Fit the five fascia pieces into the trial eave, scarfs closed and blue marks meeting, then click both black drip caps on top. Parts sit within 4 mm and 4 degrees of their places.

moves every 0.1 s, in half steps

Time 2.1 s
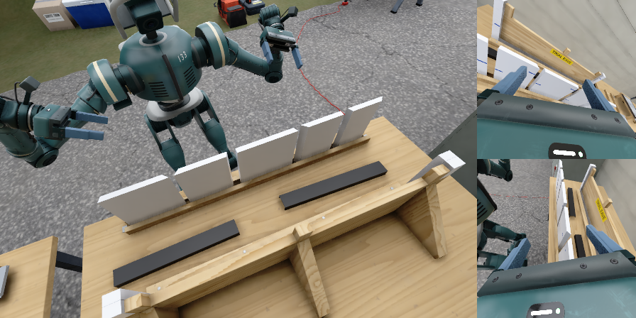C554 R403603352584551519541464416110e320637362 L530610418516530406413460472110e530666491

hold
R500496500 L500496500
R500486500e500486500 L500486500e500486500
R500470500e499470502 L500470500e498470499
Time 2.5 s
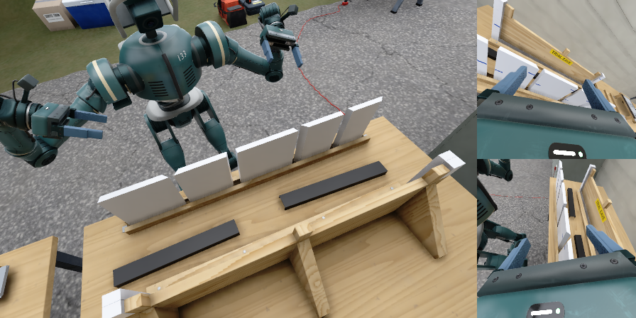C554 R403601352584551519541464416110e321636362 L530608418516530406413460472110e530664491

R500456500e500456500 L500456500e500456500
R500446500e502450497 L500446500e506446502
R500444500e504448495 L500446500e509444502
R500454500e501456498 L500454500e503454500
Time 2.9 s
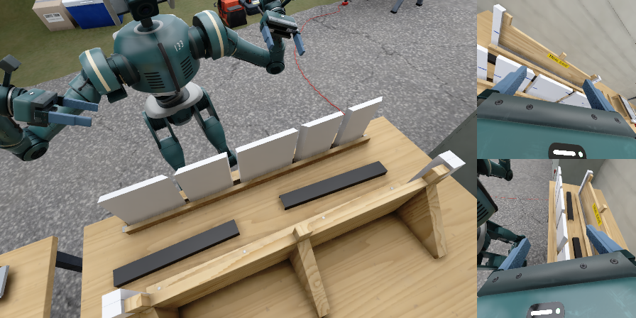C554 R403590352584551519541464416110e321626361 L530597418517530406413460472110e531653492

R500458500e500458500 L500458500e500458500
R500460500e500458500 L500458500e498458499
R500460500e499458502 L500460500e497460500
R500460500e499458502 L500460500e497460500
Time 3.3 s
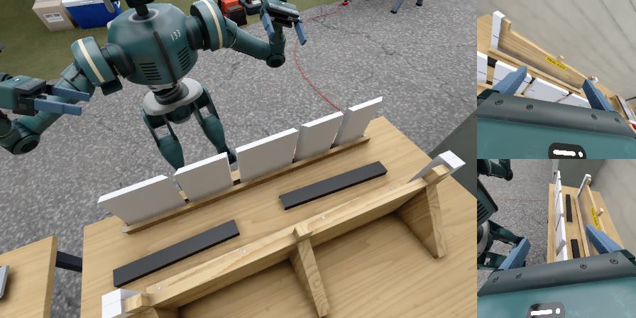C554 R403581352584551519541464416110e321617361 L530589418516530406413460472110e531645492

R500458500e500458500 L500458500e500458500
R500458500e500458500 L500458500e500458500
R500462500e499460502 L500462500e496464499
R500472500e496468505 L500472500e490474497
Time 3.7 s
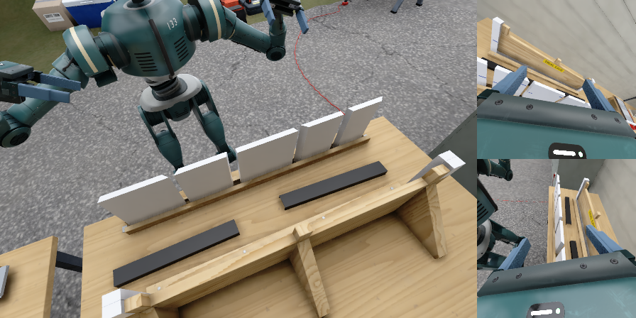C554 R403573352584551519541464416110e321608361 L530580418516530406413460472110e531636492

R500486500e496484505
hold
hold
hold
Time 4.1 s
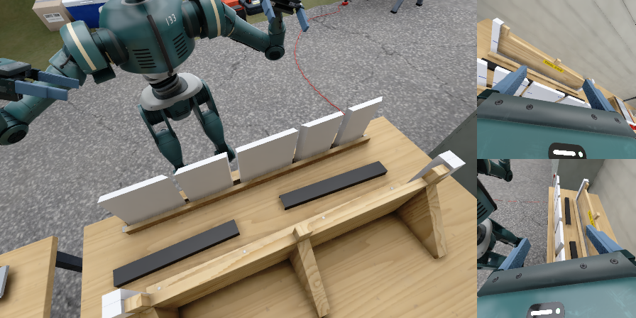C554 R403572352584551519541464416110e320606362 L530580418517530406413460472110e530635491

hold
hold
L497500498501502498500
L493500492504506495500
L487502487507512491500
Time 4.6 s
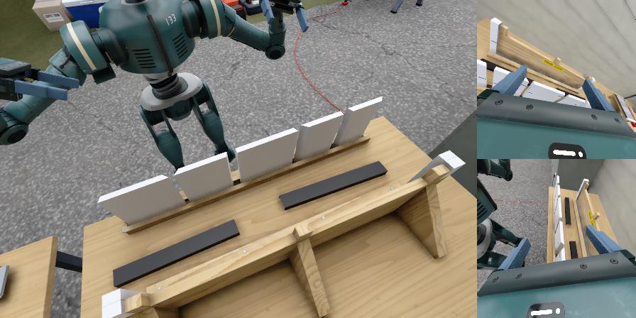C554 R403572352584551519541464416110e320606362 L529580417514531406411462474110e530634491

L481504483510516487500
L474508478512520484500
L470512477515524481500
L466514476517530478500
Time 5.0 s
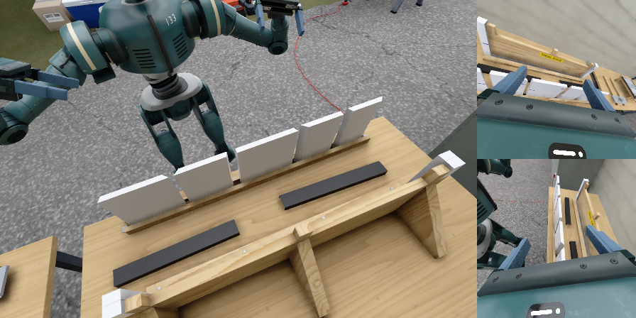C554 R403572352584551519541464416110e320606362 L524582413504539408404476485110e533630492

L464518475520534475500
L463526476521536473500
L462532478522538474500e518458509
L463536482522540474500e518452516
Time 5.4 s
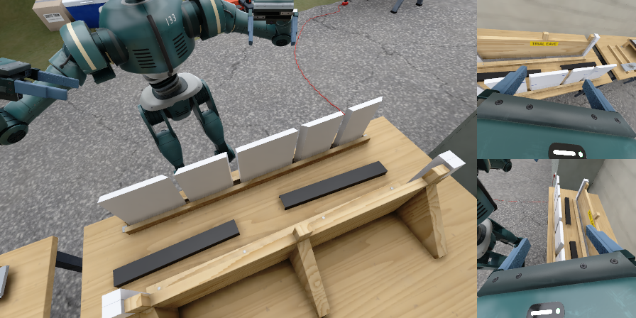C554 R403572352584551519541464416110e320606362 L516587408489553416401495510110e537621493

L469540488524542476500e517446518
L474544495524542478500e514446521
L479548501525540481500e512444524
L487552507524540486500e508444526
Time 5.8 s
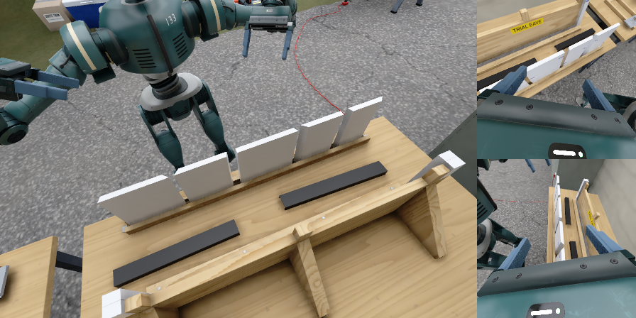C554 R403572352584551519541464416110e320606362 L511597407476570433408505539110e540610498

L495552514523538490500e504444531
L503552520520534493500e499442537
L510550526518530496500e495446539
R500500500 L518548532514526501500e490448543
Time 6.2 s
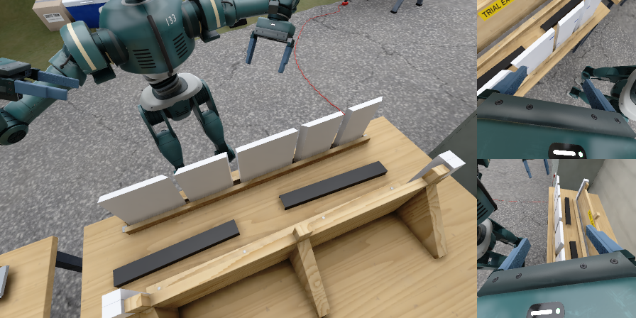C554 R403572352584551519541464416110e320606362 L512608411464579451420501560110e540598505

L526544535511522506500e486452547
L531540539507516508500
L535536543503512510500e478456548
Re504502498 L539534545501508511500e473464548
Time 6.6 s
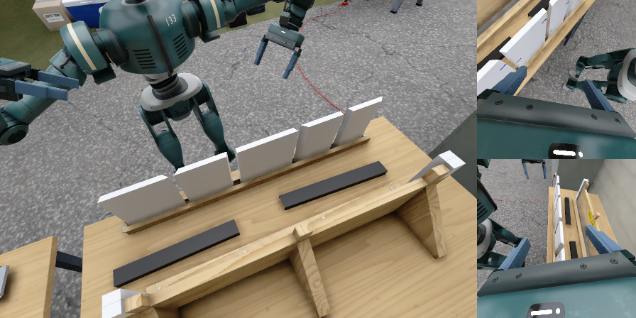C554 R403572352584551519541464416110e320606362 L518616420454578458427494568110e536588515

L542530547496502512500e472472546
L545526547491498511500e468474548
L545528550489494511500e465482549
L543526549489490511500e465486546
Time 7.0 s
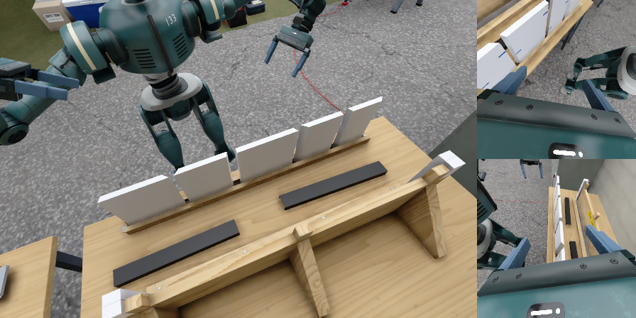C554 R403572352584551519541464416110e321606362 L528621429449571451426492567110e529583525

L542524550488488509500e463490545
L539524548487488507500
L537520547485486506500
L534520544485486503500e467498533
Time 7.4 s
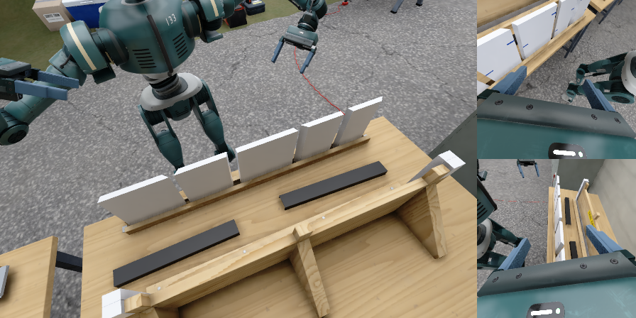C554 R403572352584551519541464416110e321606362 L536626439450562439420495560110e522580533

L531518542486486502500
L526516538489486501500
L521514532492488501500
L516512525493490499500
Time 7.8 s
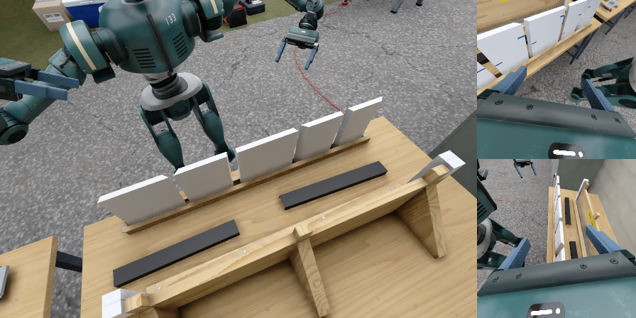C554 R403572352584551519541464416110e320606362 L541629447456556430415499552110e516580538

L513510520494492501500
L508508516496494499500
L504504508
hold
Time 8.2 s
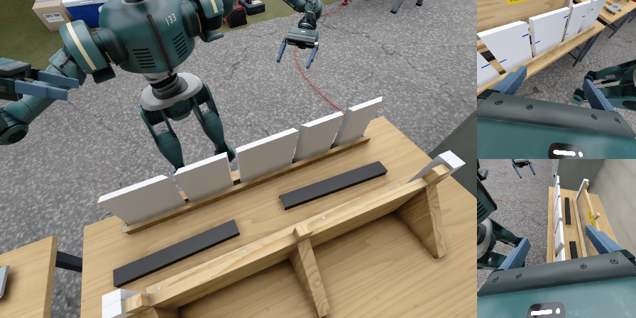C554 R403572352584551519541464416110e320606362 L542630449459555427413500549110e514580540

hold
hold
R500502500
R503506500500500503500e492494504
R504512498501498506500e488486506 L500500500
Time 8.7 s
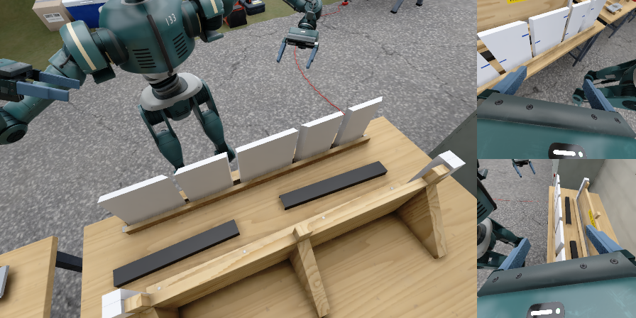C554 R404573352583552519542464416110e320606362 L542630449459555427413500549110e514580540

R504518495501498508500e483480509
R505524494500498510500e481476511
R503534490501498511500e474472518
R500540487503500512500e470466522
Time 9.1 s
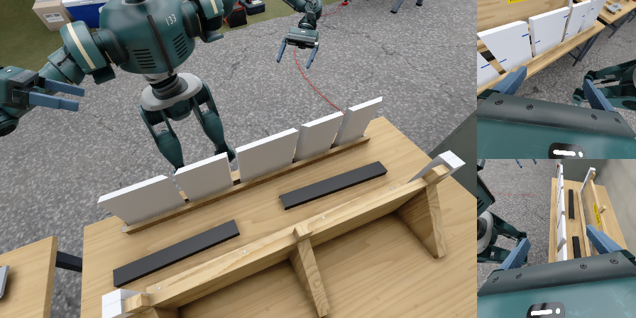C554 R404579350579558521546469417110e316601365 L542630449459555427413500549110e514580540

R492546484505502514500e470464525
R486552482505504514500e466462532
R477558480507506513500e463462537
R469562478509508512500e464462543
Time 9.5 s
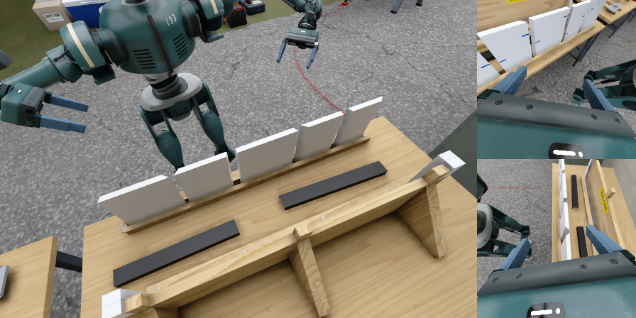C554 R401590346573564521546477414110e309593371 L542630449459555427413500549110e514581540

R458566475511510511500e463462547
R450570474513514510500e462462552
R440570476511518509500e466468557 Le502504501
R433568479511520506500e466476560
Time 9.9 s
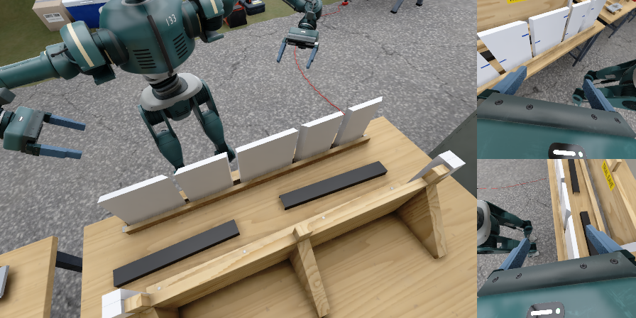C554 R390604341572567519537486408110e302586382 L543630449459555427413500549110e514581540

R425568483510522503500e469474567
R423570489512524501500e474480563
R424564494512524501500e478484561
R427558499510524500500e481486561
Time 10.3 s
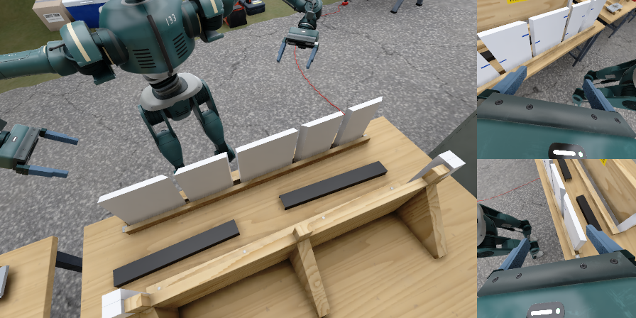C554 R374618338574566512521494402110e296581395 L542630449459555427413500549110e514581540

R431556505508522499500e484490556
R437548507507520498500e487492553
R445542508506518499500e490496545
R455536509506516499500e492496539
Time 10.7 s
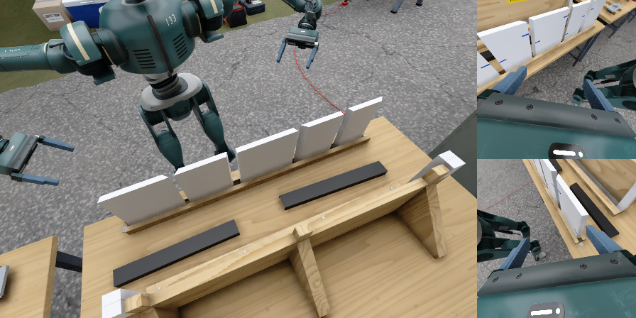C554 R362628340576565504506499400110e293580406 L542630449459555427413500549110e514581540

R465526509504512498500e494502531
R477518507501508498500e497500520
R488510503500504500500
R496504502502502501500
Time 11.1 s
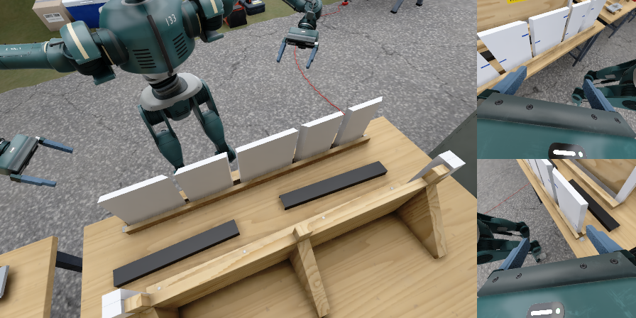C554 R357631341577564501501500400110e293580410 L542630449459555427413500549110e514581540

hold
hold
B501501500
B505504498
B511509495
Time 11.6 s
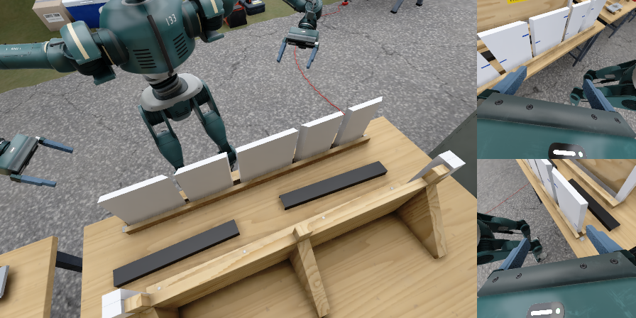C554 R358631341577564501500500400110e293580410 L543630449459555427413500549110e515581540

B519516492
B526522489
B532526486
B537530484
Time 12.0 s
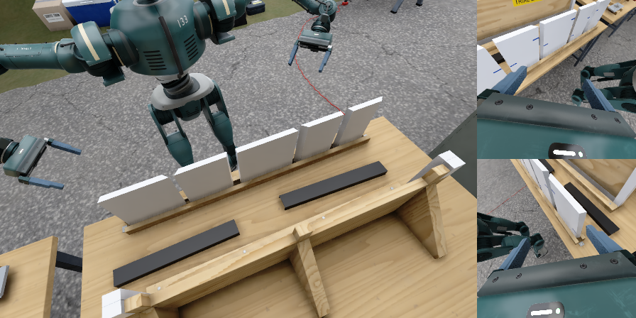C554 R366631338577564498497500400110e304580409 L555630440457555428415500552110e529581532

B541533483
B544535482
B545536481
B545536481
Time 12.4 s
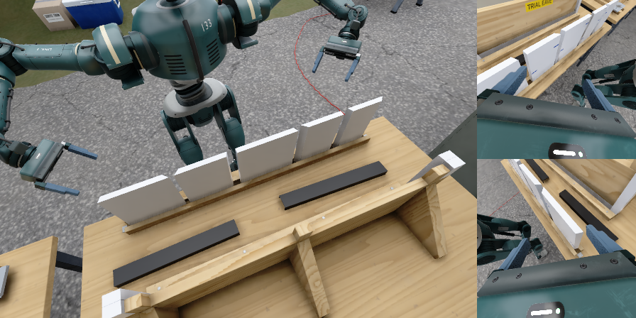C554 R381631332576564494492500400110e323580407 L575630424453555431417500557110e554581518

B543535481
B540532483
B536529484
B531525487
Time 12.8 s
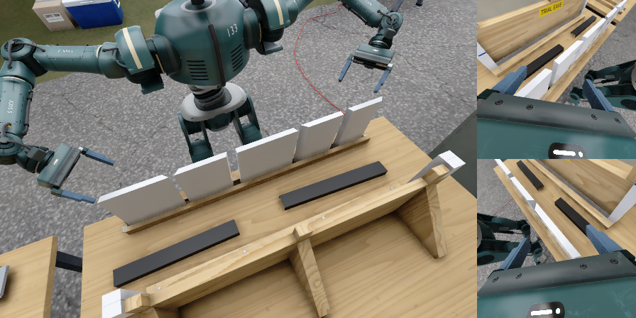C554 R396631326576564490487500401110e341580403 L594630408449555433421500561110e577581502

B525521489
B518515492
B511509495
hold
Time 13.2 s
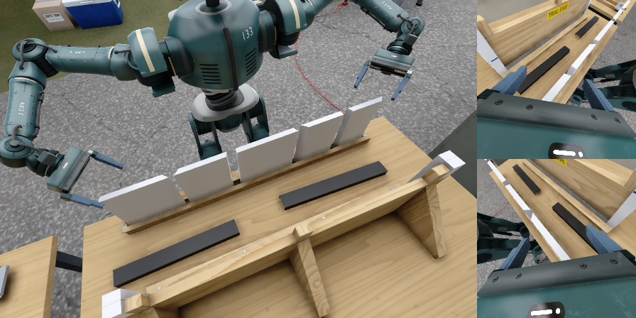C554 R402631323576564488485500401110e349580401 L603630400448555435422500563110e588581494

hold
hold
hold
hold
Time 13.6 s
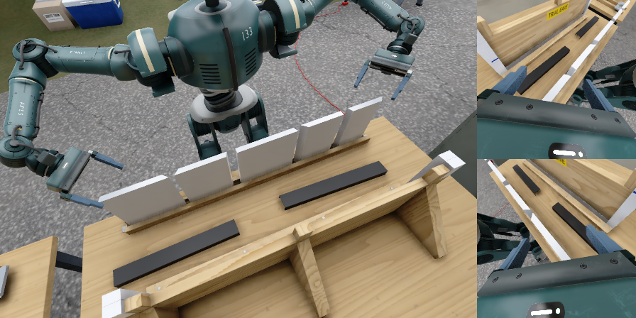C554 R402631323576564488485500401110e349580401 L602630400448555435422500563110e588581494

R508504506500486500488 L478502493501506498494
R516506515500472500475 L451504485504514495485
R521508516500464500500 L428508475505522494500
R521510516500462500472 L414510471506526492487
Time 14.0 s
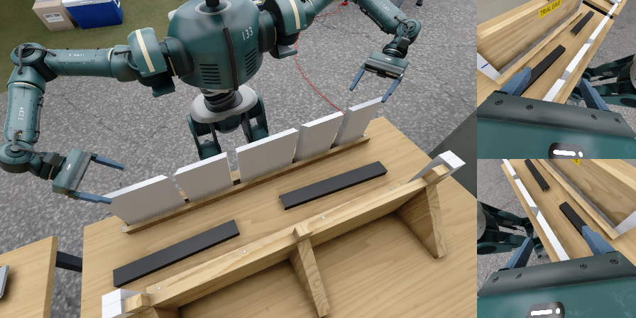C554 R405632325577564501501500400092e349581397 L594631397444557441428501569095e590580493

R521510519500462500500 L406510471506528492500
R520510520500464500480 L406510471506530492489
R518508516500466503500 L408510469506530492500
R516506512500470503500 L408510469506528492490
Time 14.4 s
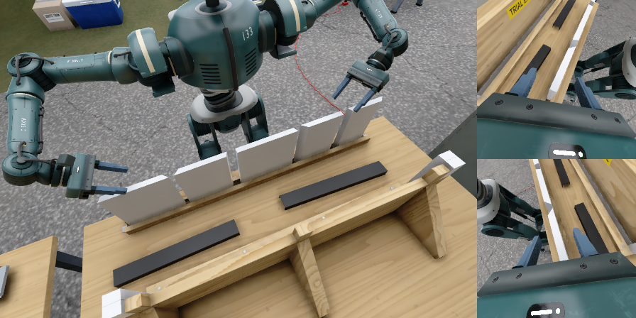C554 R409634329573565521527500404063e350583388 L574633391436564456444501583076e595581486

R509504507500482500500 L409508470506528492500
L415508472505526491495
L430506479502522494500
L449506484502516497500
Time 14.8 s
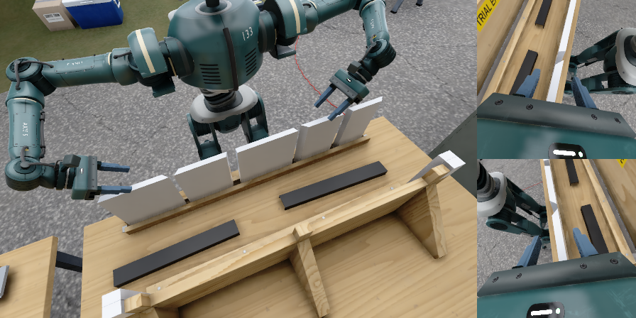C554 R410635330571565526535500406063e350584386 L557635385433569471461501592062e603586475

L473502492
hold
L500500500
hold
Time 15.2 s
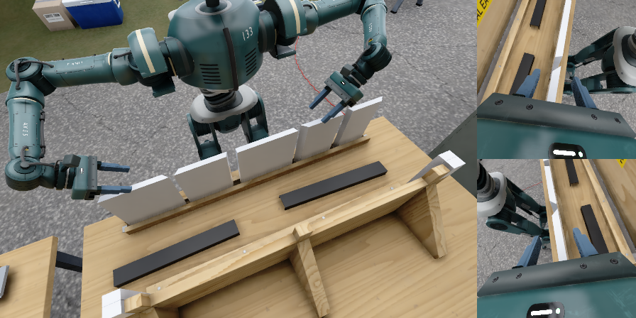C554 R410635330571565526534500406063e350584386 L553636384433569474464500593062e604587472

hold
hold
hold
L503522502501500498492
L502546504501500498487
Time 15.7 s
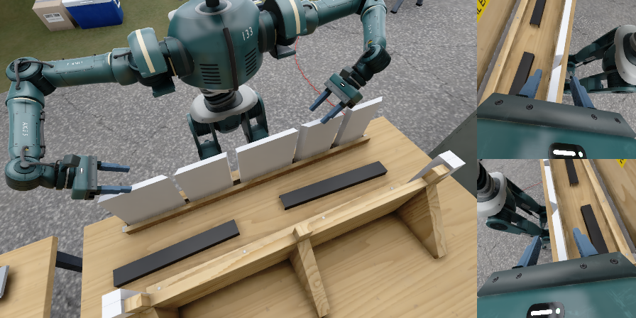C554 R410635330571565526534500406063e350584386 L553639385433570474464500593052e604587471

L502558504
L502554501500500500497
L502548501
L500542500
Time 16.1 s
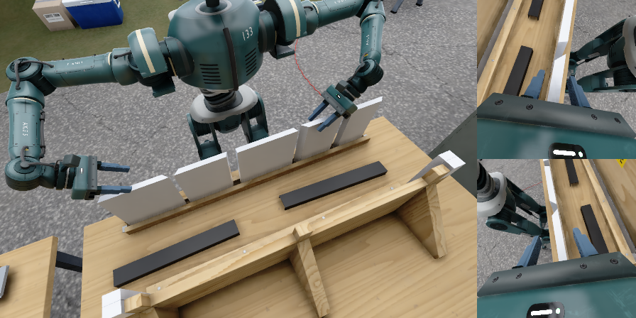C554 R410635330571565526534500406063e350584386 L554649385433570474464500593046e605589469

L502526501
hold
L500500500
L498498499500500500460
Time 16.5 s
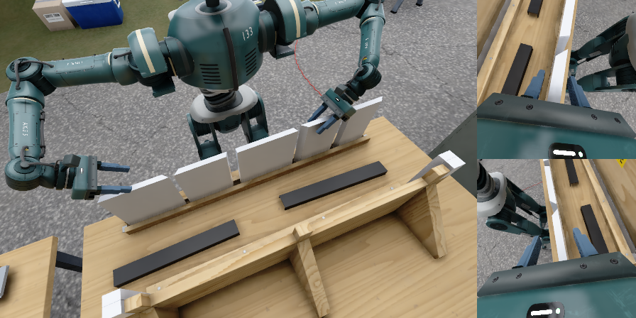C554 R410635330571565526534500406063e350584386 L554652385433570474464500593046e606589469

L498498499500500500460
L500500500500500500460
L500500500500500500466
hold
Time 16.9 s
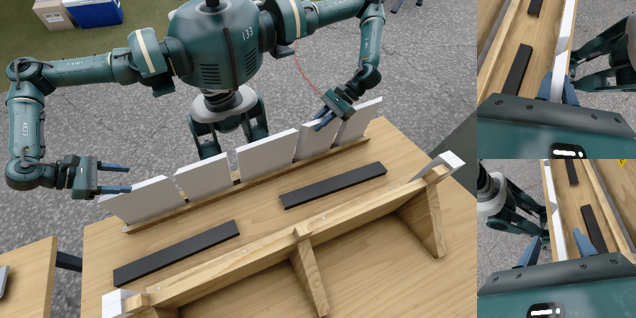C554 R410635330571565526534500406063e350584386 L554652385433570474464500593019e606589469

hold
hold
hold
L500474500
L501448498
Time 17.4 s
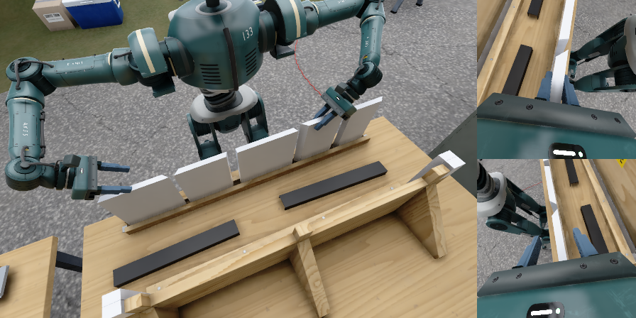C554 R410635330571565526534500406063e350584386 L554648385433570474464500593019e605589469

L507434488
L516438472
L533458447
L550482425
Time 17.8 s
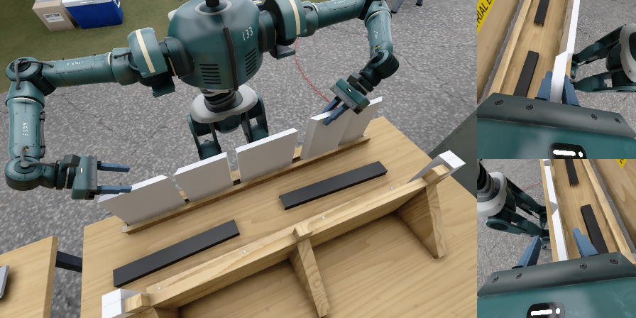C554 R410634330571565526534500406063e350584386 L559638377433570475464499593019e606590467

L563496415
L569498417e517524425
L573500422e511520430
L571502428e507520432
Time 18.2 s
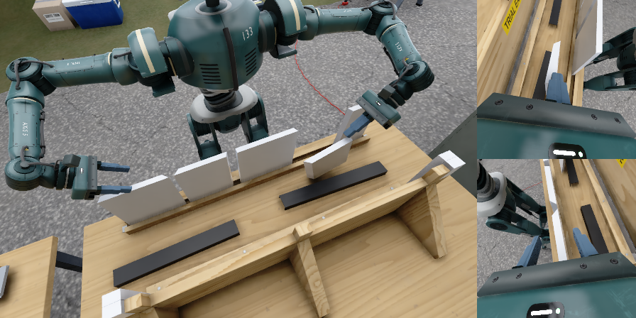C554 R410635330571565526534500406063e350584386 L573637360433569474464500593000e610596451

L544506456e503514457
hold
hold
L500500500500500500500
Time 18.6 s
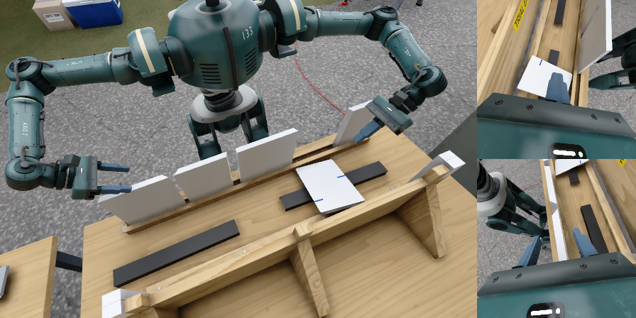C554 R410635330571565526534500406063e350584386 L577638356433570474464500593000e610597445

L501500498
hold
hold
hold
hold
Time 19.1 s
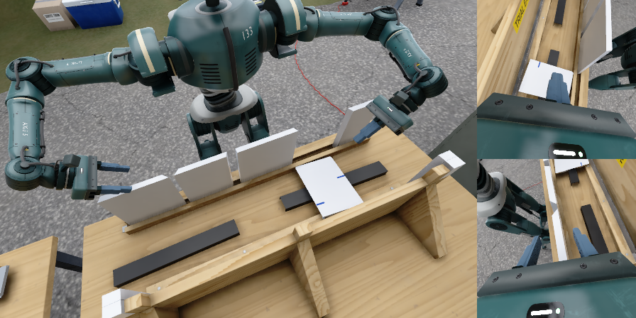C554 R410635330571565526534500406063e350584386 L577638356433569474464500593000e610598445

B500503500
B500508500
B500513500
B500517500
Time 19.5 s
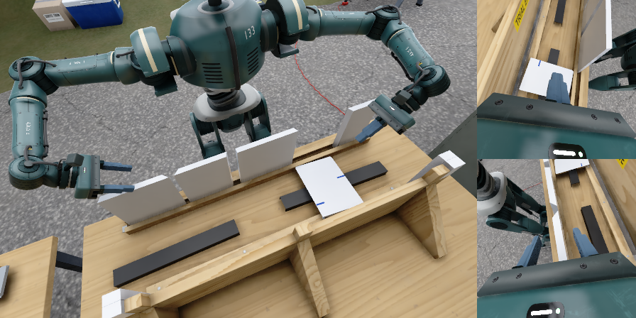C554 R413635331572565526534500406063e353584387 L579638357433569474464500593000e613598446

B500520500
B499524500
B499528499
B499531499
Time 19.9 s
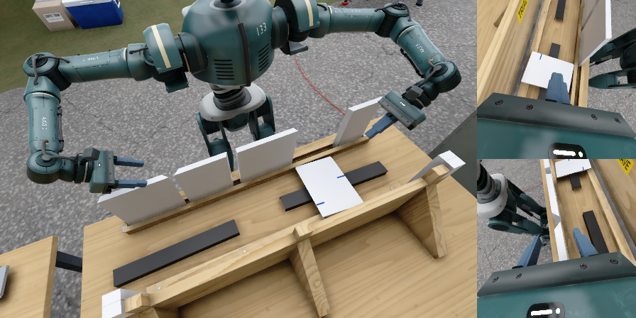C554 R422635334572565526534500406063e362584391 L588638361433569474464500593000e622598450

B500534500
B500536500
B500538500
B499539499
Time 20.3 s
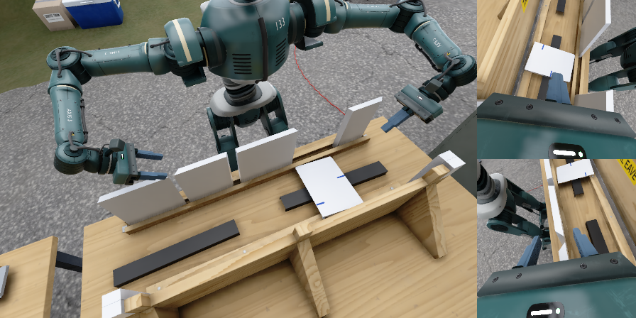C554 R435635340572565526534500406063e375584396 L602638366433569474464500593000e636598455

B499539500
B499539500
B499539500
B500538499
